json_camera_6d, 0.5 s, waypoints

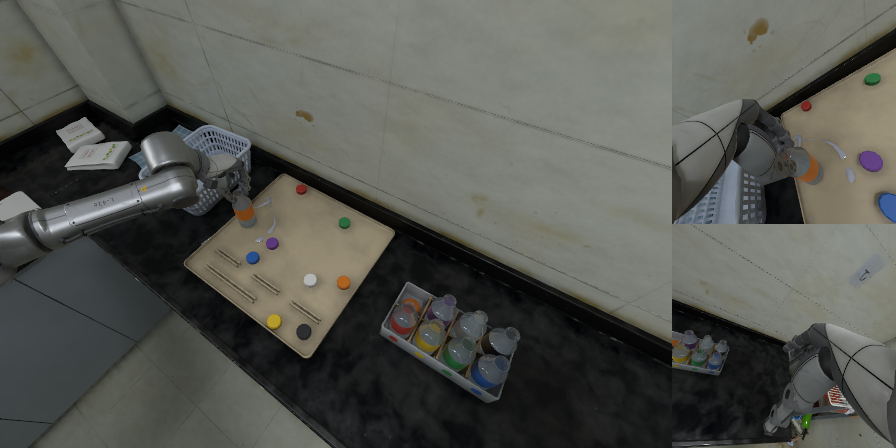R 282 214 159, 3 60 80, 81 -48 33, 104, tips 9 -10 133, 25 112 135, 7 113 135, -11 113 131. L -260 -82 800, 3 60 80, -45 72 -53, 19, tips 15 -30 134, 27 -64 136, 7 -66 135, -11 -44 65. Base. Camera 1470, -3 -60 -80
{"right": {"position": [0.282, 0.214, 0.159], "rotation": [-0.582, -0.638, 0.504, 0.813, -0.478, 0.333], "gripper": 0.104, "thumb": [0.009, -0.010, 0.133], "index": [0.025, 0.112, 0.135], "middle": [0.007, 0.113, 0.135], "ring": [-0.011, 0.113, 0.131]}, "left": {"position": [-0.260, -0.082, 0.800], "rotation": [0.890, 0.350, -0.290, -0.454, 0.720, -0.525], "gripper": 0.019, "thumb": [0.015, -0.030, 0.134], "index": [0.027, -0.064, 0.136], "middle": [0.007, -0.066, 0.135], "ring": [-0.011, -0.044, 0.065]}, "base": [0.000, 0.000, 0.000]}

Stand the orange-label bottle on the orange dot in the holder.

{"right": {"position": [0.282, 0.214, 0.159], "rotation": [-0.582, -0.640, 0.502, 0.813, -0.478, 0.333], "gripper": 0.104, "thumb": [0.009, -0.010, 0.133], "index": [0.025, 0.112, 0.135], "middle": [0.007, 0.113, 0.135], "ring": [-0.011, 0.113, 0.131]}, "left": {"position": [-0.259, -0.087, 0.792], "rotation": [0.890, 0.350, -0.290, -0.454, 0.720, -0.525], "gripper": 0.004, "thumb": [0.017, -0.048, 0.129], "index": [0.025, -0.055, 0.133], "middle": [0.006, -0.058, 0.132], "ring": [-0.011, -0.046, 0.060]}, "base": [0.000, 0.000, 0.000]}
